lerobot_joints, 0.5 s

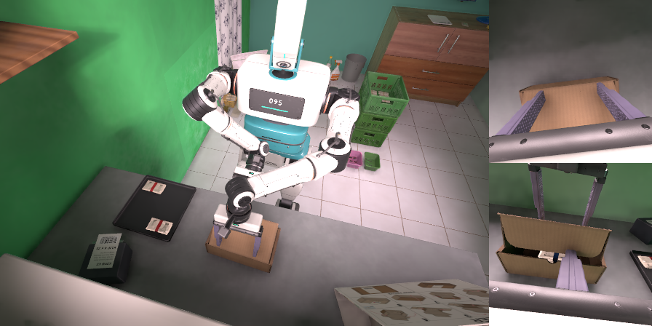R joints 110 -5 -133 122 -147 90 145, 487 -18 90, 91 1 -42, 1 -100 0, 0. L joints 95 0 -94 49 -90 86 51, 606 12 105, 14 1 -99, 3 -100 -1, 110. Torso joints 308. Base. Camera 906 124 878, -63 -20 -75, -32 95 2
{"right_j1.pos": 109.7, "right_j2.pos": -5.1, "right_j3.pos": -133.3, "right_j4.pos": 122.5, "right_j5.pos": -146.7, "right_j6.pos": 90.2, "right_j7.pos": 145.4, "right_grip.pos": 0, "left_j1.pos": 94.8, "left_j2.pos": -0.1, "left_j3.pos": -94.1, "left_j4.pos": 48.8, "left_j5.pos": -90.1, "left_j6.pos": 85.6, "left_j7.pos": 50.6, "left_grip.pos": 86, "t1.pos": 308.5, "forward.pos": 0.0, "left.pos": 0.0, "turn_left.pos": 0.0}

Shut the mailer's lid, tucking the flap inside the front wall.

{"right_j1.pos": 108.9, "right_j2.pos": -5.2, "right_j3.pos": -134.0, "right_j4.pos": 121.6, "right_j5.pos": -147.4, "right_j6.pos": 90.0, "right_j7.pos": 145.5, "right_grip.pos": 0, "left_j1.pos": 94.7, "left_j2.pos": 0.4, "left_j3.pos": -93.8, "left_j4.pos": 49.0, "left_j5.pos": -89.8, "left_j6.pos": 85.4, "left_j7.pos": 50.4, "left_grip.pos": 86, "t1.pos": 308.0, "forward.pos": 0.0, "left.pos": 0.0, "turn_left.pos": 0.0}
